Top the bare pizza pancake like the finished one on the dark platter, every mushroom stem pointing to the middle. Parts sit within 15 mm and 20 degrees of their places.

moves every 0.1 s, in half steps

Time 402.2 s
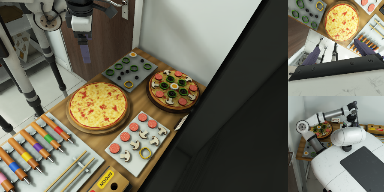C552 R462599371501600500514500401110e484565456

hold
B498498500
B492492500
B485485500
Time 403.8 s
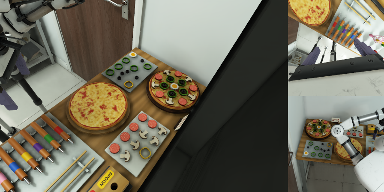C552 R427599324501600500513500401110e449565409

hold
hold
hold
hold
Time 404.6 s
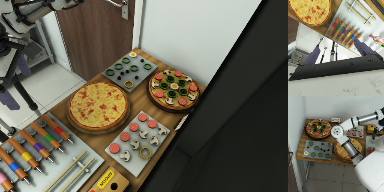C552 R429600326501600500516500401110e449566410

R546524561500484502460
R556530574500480500460
R563534585500478500460
R566536589500476500460e465538591
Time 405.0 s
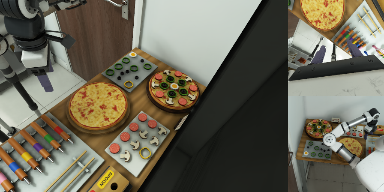C552 R439606340500600499528500404070e446574427

R568536590502476500460e445512592
R568536590502476500460e442510584
R568534590500476500466e449524573
R568536590500478500500e442508564
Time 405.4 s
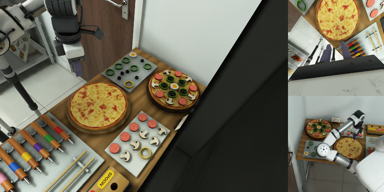C552 R456615362499600499547500412030e434579445

R568536590502478500500e442502556
R568536590502476498500e455516546
R568536590500476498500e465530541
R568536590500476500500e470530534
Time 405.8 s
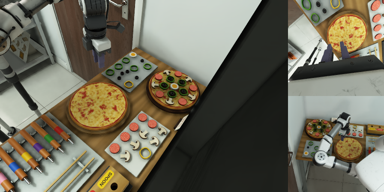C552 R471622381500600499562500421027e424582455

R566536590500476500500e475526525
R568538588502478500500
R568538588502478500500
R568536588502476498500
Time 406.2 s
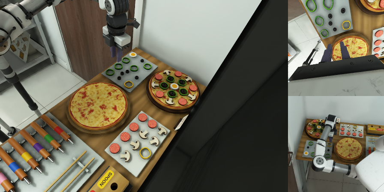C552 R485630401499600500574501433027e420588460

R565534585500476498500
R558530575500478500500
R548524560502482500500
R536518544502486498500
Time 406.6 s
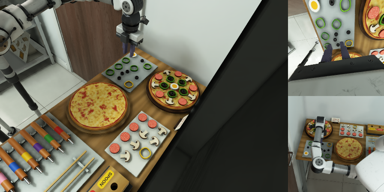C552 R496636415499600500583501444027e420592461

R519510522
hold
hold
hold
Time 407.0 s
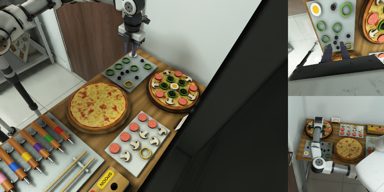C552 R499637418500600500584500446027e420592461

hold
R500500500
R507508507
R519524522500504500500
R531542538500508500500
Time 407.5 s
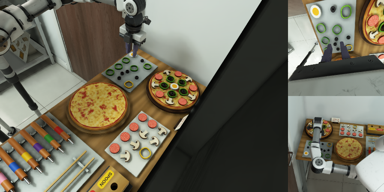C552 R500638419500600500584500446027e420594461

R543558553500512500500
R548566560500514500500
R548568562500516500500
R543560557500514500500
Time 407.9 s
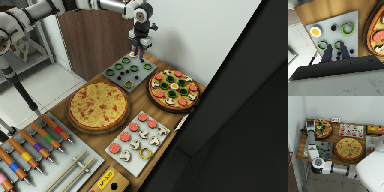C552 R509651430500600500579500439027e424601459

R536546544500510498500
R522530530502506498500
R510512513
hold
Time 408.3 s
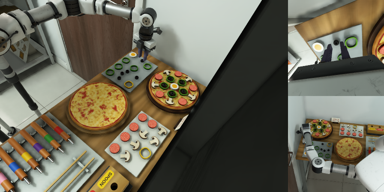C552 R516660438500600500575500433027e427604458

R500500500500500500500
hold
R500500500
R500506500
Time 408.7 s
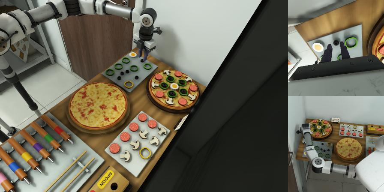C552 R516660438500600500575500433027e427604458

R500520500
R500526500
R500522500
R500512500500500500489
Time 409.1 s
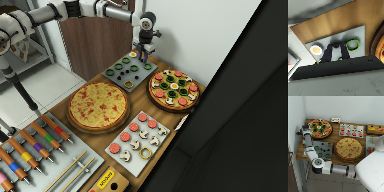C552 R516664439500600500575500433027e427606458

R500506500
hold
R500502500
hold
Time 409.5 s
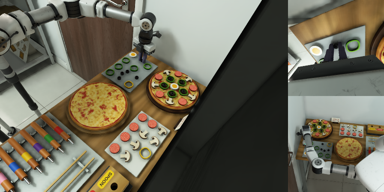C552 R516665439500600500575500433016e427607458

hold
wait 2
R500486500
R500470498
R490452485
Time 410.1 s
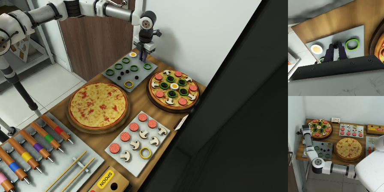C552 R516662438500600500575500433016e427605458

R476442469
R457452443
R439470419
R432486408
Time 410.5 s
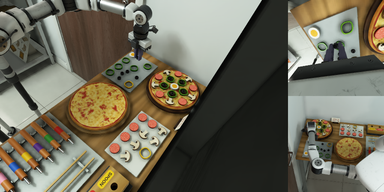C552 R507652427500600500575500433016e423600461

R429494404
R427500404
R427500402
R427500402e502504500
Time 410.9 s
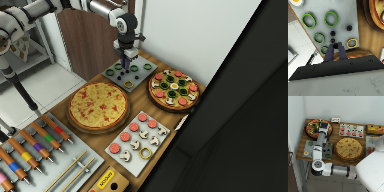C552 R491652406500600500575500433016e420599462

R427500402
R427502404
R429500404
R429500402500500500500
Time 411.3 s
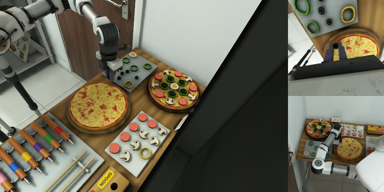C552 R475652386500600500575500433016e423598460

R429500402
R432502410
R439504419
R451508434
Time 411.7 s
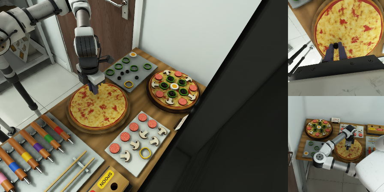C552 R461652367500600500575500433016e432596453

R464512452
R481508474
hold
hold
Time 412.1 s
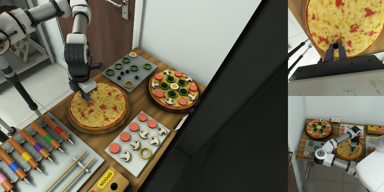C552 R455654360500600500575500433016e436596449

hold
hold
hold
R502500500
hold
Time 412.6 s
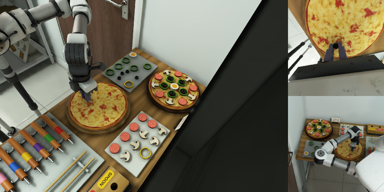C552 R456654360500600500575500433016e436596449

hold
hold
R498516500
R496530500
R496530500
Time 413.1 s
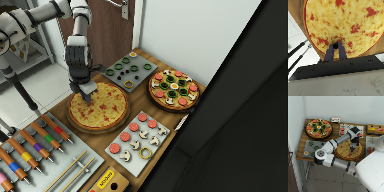C552 R455657360500600500575500433016e436597449

R500520500500500500510
R500512500
hold
hold
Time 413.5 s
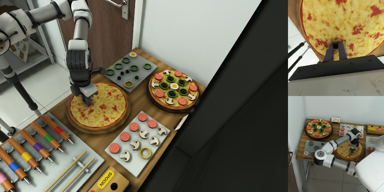C552 R455660360500600500575500433016e436599449

hold
hold
hold
hold
R500486500
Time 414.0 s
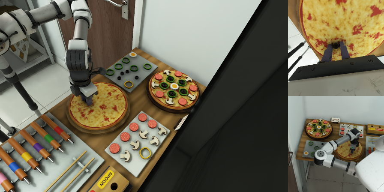C552 R455660360500600500575500433026e436599449

R502472504
R513468527
R529472555500500500523
R543482583
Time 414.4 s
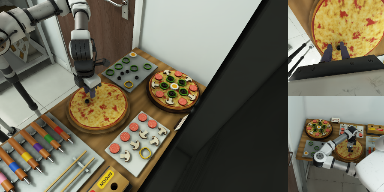C552 R458654366500600500575500433026e432596453

R551494598e438514552
R556500606
R556500606
R554500606
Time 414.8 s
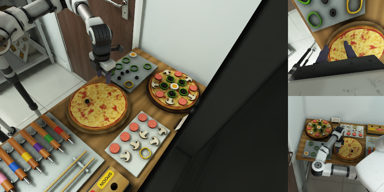C552 R470653388500600500575500433049e419599463

R554500606
R556502606500500500500
R556502606
R556500606
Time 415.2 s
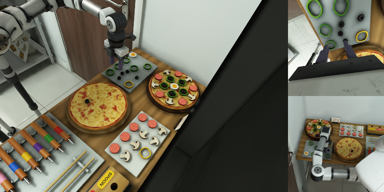C552 R484653414499600499574500433049e411600467

R554500606
R554502606
R555502604
R552510596
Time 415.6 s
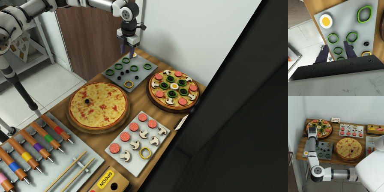C552 R496653436499600500575500433049e411601467

R545520585
R534530564
R526532545
R515520522
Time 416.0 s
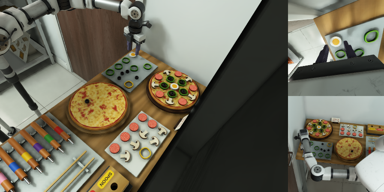C552 R502659449499600500575500433049e413603466

hold
hold
hold
R500514498
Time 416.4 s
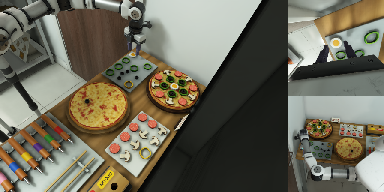C552 R503660449500600500574500433049e414604466

R500528498
R500528500
R500518500500500500491
R500510500
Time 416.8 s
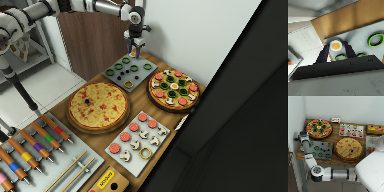C552 R503665449500600500574500433049e414606466

R500506500
hold
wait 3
R500488500
R500472498
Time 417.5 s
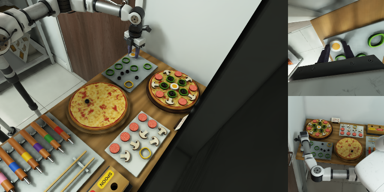C552 R503665449500600500574500433041e414606466

R494452485
R488442465
R476452435e492486503
R466470408e492492503
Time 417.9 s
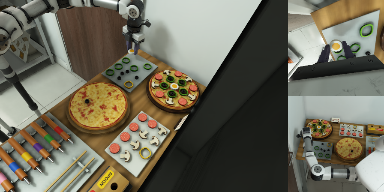C552 R500654441500600500574500433041e413601466

R460488394
R460494392
R458498390
R458500390
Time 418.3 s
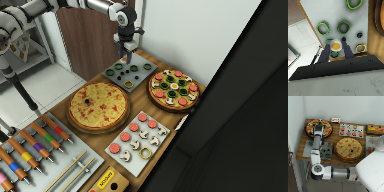C552 R492652421500600500574500433041e414600466

R460500392
R460500392
R458500390
R458500390
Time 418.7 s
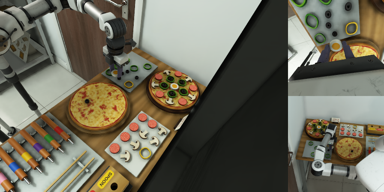C552 R482652395500600500574500433041e420598462

R460500392
R460500394
R461502398
R464506406500500500500e554502451
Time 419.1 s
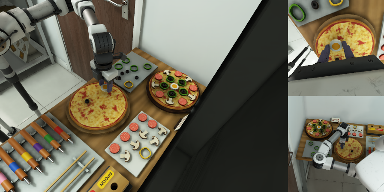C552 R474652375500600500575500433041e432597453

R472510425
R481510446
R488506471
hold
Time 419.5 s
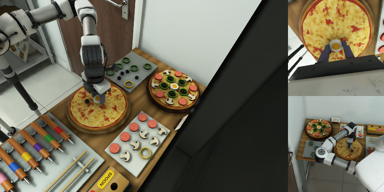C552 R468654360500600500575500433041e439597446

hold
hold
R500516500
R500530500
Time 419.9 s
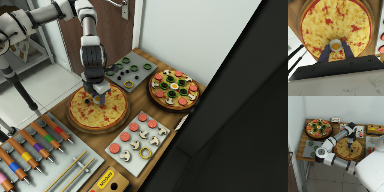C552 R468655360500600500575500433041e439598446

R500528500
R500520500500500500508
R500512500
hold
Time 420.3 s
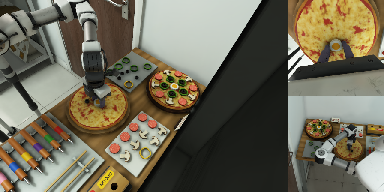C552 R468660360500600500575500433041e439600446

hold
hold
hold
hold
hold
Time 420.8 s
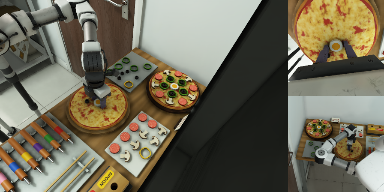C552 R468660360500600500575500433049e439600446

R500486500
R502474504
R511468527
R523472554500500500477
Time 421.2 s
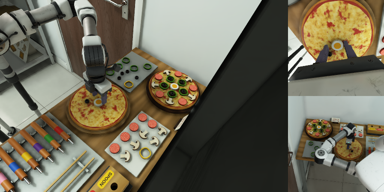C552 R469655364500600500575500433049e438598447

R534484578
R542494595
R545498603
R545502603
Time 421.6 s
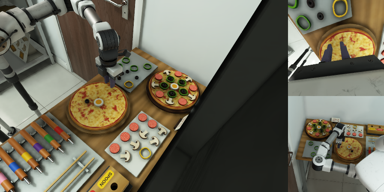C552 R479653384500600500574500433026e427598457

R542512595
R537522586
R528528565
R520528546
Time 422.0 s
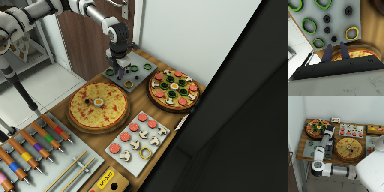C552 R486658400500600500574500433026e420601462

R511518523
hold
hold
hold
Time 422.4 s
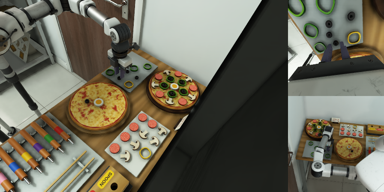C552 R487659402500600500575500433026e419602463

R500500500
R500504500
R498514498
R496524497
R496524499
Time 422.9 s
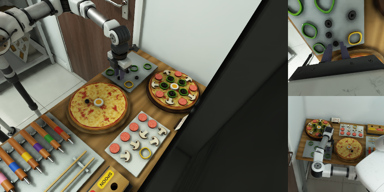C552 R487662402500600500575500433026e419603463

R498518500500500500490
R500512500
hold
hold
